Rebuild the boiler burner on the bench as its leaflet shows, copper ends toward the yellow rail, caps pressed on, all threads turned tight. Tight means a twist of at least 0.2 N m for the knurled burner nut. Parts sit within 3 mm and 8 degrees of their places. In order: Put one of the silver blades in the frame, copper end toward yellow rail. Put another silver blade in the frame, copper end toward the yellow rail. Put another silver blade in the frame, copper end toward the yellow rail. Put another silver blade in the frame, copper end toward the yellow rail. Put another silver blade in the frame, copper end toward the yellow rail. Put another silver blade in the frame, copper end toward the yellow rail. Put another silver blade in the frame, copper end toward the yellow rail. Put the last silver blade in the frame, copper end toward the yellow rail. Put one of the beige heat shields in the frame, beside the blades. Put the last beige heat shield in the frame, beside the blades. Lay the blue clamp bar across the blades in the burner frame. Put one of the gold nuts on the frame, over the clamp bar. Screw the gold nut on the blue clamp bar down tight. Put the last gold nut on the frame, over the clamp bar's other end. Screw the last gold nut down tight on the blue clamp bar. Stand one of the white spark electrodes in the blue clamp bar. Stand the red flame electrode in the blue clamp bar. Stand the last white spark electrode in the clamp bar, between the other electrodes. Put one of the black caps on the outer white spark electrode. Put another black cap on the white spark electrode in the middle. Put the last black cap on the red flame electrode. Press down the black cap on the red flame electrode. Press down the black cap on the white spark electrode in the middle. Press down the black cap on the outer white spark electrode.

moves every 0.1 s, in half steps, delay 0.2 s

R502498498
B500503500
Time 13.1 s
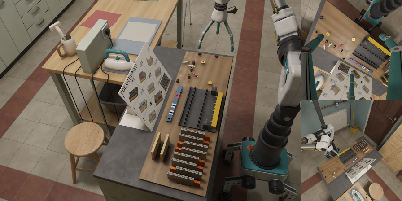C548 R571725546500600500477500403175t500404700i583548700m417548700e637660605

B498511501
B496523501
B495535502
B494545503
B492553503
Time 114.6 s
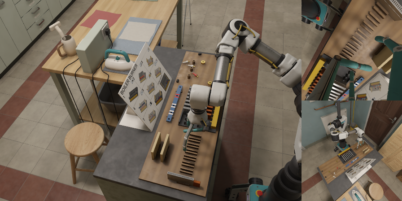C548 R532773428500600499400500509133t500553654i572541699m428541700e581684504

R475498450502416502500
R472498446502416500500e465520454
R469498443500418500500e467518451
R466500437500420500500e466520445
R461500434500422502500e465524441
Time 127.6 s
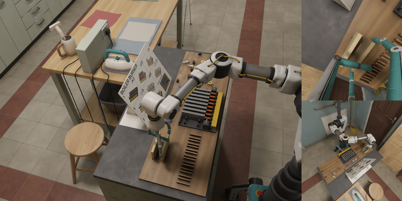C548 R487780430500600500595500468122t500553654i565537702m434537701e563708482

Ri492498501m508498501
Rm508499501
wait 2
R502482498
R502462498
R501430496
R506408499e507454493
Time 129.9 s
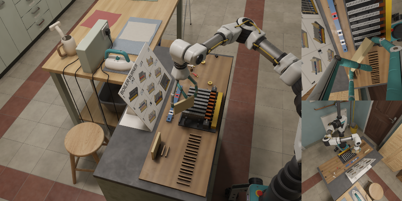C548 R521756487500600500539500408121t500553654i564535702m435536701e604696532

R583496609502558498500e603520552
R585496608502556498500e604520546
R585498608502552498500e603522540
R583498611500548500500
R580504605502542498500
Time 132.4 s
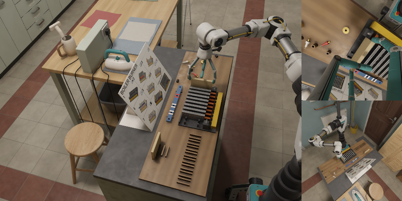C548 R554771532501600500469501405121t500553654i564535702m435536701e643709548

R501512496
R501512496
R502510498
R502510498
R502510498
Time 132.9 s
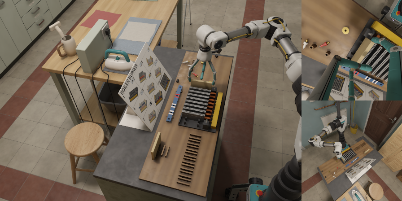C548 R554774532501600500469501405120t500553654i564535702m435536701e643710548

R502512498
R502512498
R502512498
hold
R502502498
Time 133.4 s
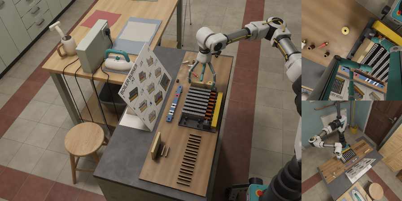C548 R554777532501600500469501405120t500553654i564535702m435536701e644711548

hold
hold
Ri504502500m497502500
hold
Ri505503499m496502500
Ri505503499m496502499
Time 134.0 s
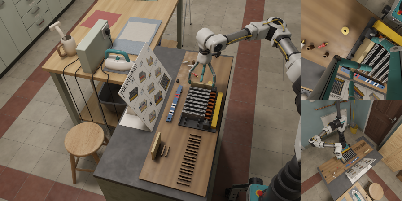C548 R554778532501600500469501405123t500553654i566536702m434537701e644711548

Ri505504499m496503499
Ri503503499
Ri501502499
Rm499501499
hold
hold
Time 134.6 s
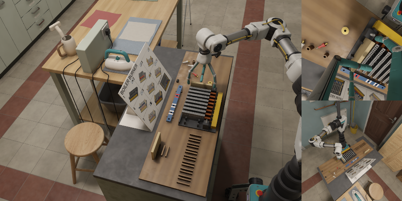C548 R554778532501600500469501405133t500553654i572541700m428541700e644711548

R501482496
R498468490500502502500
R485454472500508502500
R472452448500514500500
R455464421500524500500e438470485
R445480400500534500500e425466481
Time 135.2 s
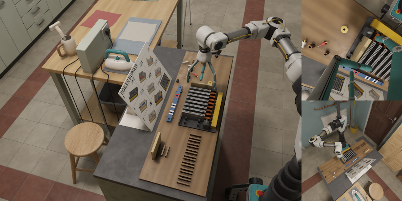C548 R552772528501600500466500406133t500553654i572541700m428541699e641710548

R439492389500542500500
R440496383500548500500
R440500383500552500500
R442500383500554502500e414476463
R444498384500556502500
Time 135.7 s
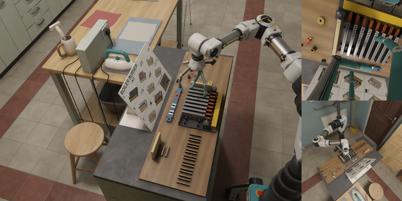C548 R539770506501600501439501421133t500553654i572542700m428541699e622703542

R444498384500558502500
R444498382498560502500
R442500383498562502500e412482441
R440498383498560502500e415482436
R440498381500560502500e414484428
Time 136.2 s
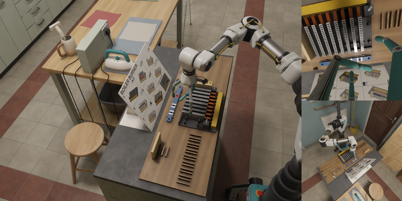C548 R527770481501600501411501454133t500553654i572542700m428541699e603698531

R435498380500558502500e414484420
R433498378500558502500e417486414
R431500378498556502500e418492407
R429500379498554502500e418498399
R429500379498550502500e423498392
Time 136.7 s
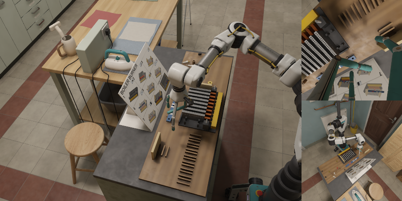C548 R512770456501600501400501496133t500553654i572542700m428541699e583694513

R430498383500544502500e431502389
R436502394500536502500e440508395
R445506410500526502500e452512407
R460516436498518502500e467514433
R476520460498510502500e481514461
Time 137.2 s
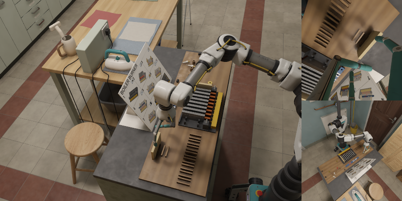C548 R498771434501600501403501525133t500553654i572542700m428541699e571694494

R489518482e489516482
hold
hold
hold
R504508497
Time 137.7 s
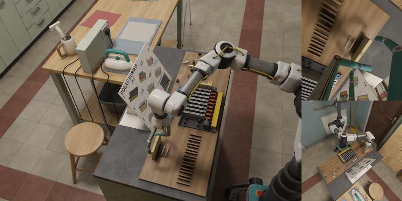C548 R494774428500600500405500531133t500553654i572542700m428541699e566696484

R503520495
R503528495
R502528498
R502518498
hold
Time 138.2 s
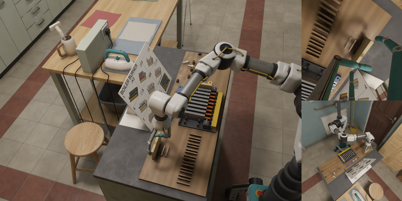C548 R494778427500600500405500531133t500553654i572542700m428541699e566698485

hold
hold
Ri497498501m504498501
Ri493496502m507496502
Rm507496502
Ri493496502m507496502
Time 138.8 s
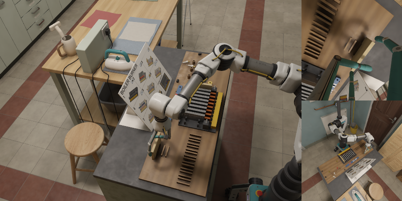C548 R494780427500600500405500531128t500553654i569540701m431539700e566699485

Ri493496501m507496501
Ri493496501m508497501
Ri493497501
Ri493499501m507499501
hold
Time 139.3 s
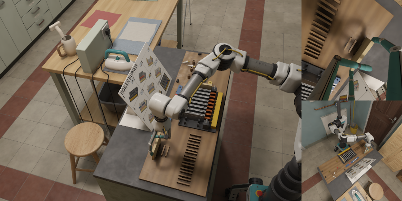C548 R494780427500600500405500531121t500553654i565536702m435536702e566699485

hold
R502484498
R502464498
R502432498
R506408499502502500500
R517392505502512500500e518444501
R532392517502524500500e527436515
R552418529500544500500
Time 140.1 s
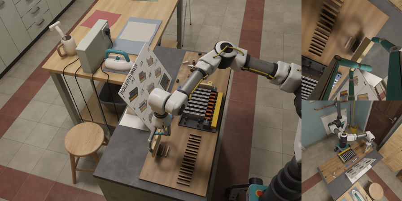C548 R494769428500600500405500532121t500553654i565536702m435536702e567693484

R564452539500560500500
R567482543500572500500
R562494541500576500500
R558496538500580500500e540476552
R556498539500582500500e541474547
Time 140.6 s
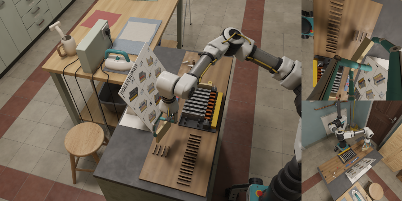C548 R504756434500600500420500560121t500553654i565536702m435536702e574684493

R552496541500582500500e543474545
R551498544500582500500e545478547
R552498549500582498500
R552496551500580498500
R556498559500576500500
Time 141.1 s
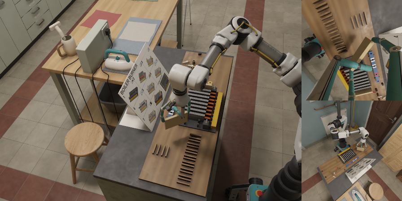C548 R516756444499600500475500597121t500553654i565536702m435536702e586677507

R558502561500568500500
R552522553500554500500
R544540543500540500500e538510542
R527550526502522498500
R514544510
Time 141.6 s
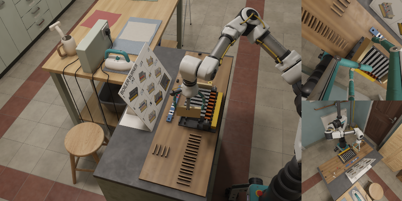C548 R528758457499600500525501597121t500553654i565536702m435536702e597677518

R506528499
hold
R502502498
hold
R502498498
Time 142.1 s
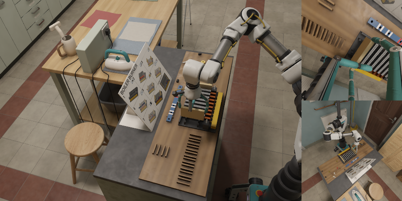C548 R530765459500600500531500595121t500553654i565536702m435536702e598678519

hold
R502498498500500502500
R504504499498500502500
R504508501
R504512501498500500500
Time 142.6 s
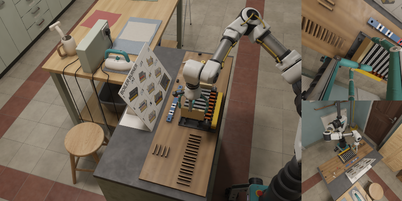C548 R530766459500600500531500595121t500553654i565536702m435536702e598679520

R502512500
R502512498
R503510495
R503510495
R503510495
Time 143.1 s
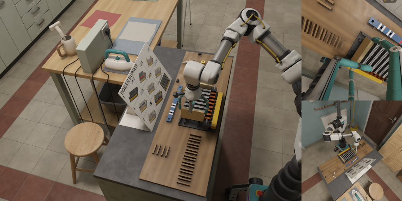C548 R530769460500600499531501595121t500553654i565536702m435536702e598680521

R502512498
R502512498
R502512498
R502512498
R502512498
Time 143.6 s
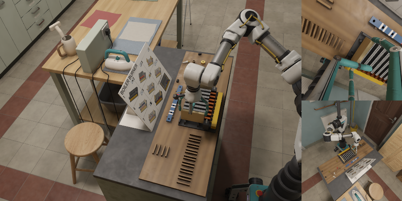C548 R530772460499600499531501595121t500553654i565536702m435536702e597682521

R502512498
R502512498
R502512498
R502512498
R502512498
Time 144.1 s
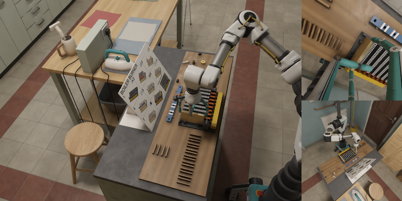C548 R530775460500600499531501595121t500553654i565536702m435536702e597683521

R502508498
R502504498
hold
hold
hold
